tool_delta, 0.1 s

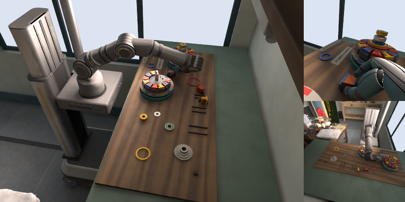R 106 728 971, -55 83 13, 23 0 97, 9, tips 13 24 104, 13 55 105, 6 37 60. Base. Camera 765, 0 69 72, 100 0 0

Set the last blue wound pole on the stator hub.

R501500500500499500491t502518494i503482494m500500498 B500500500
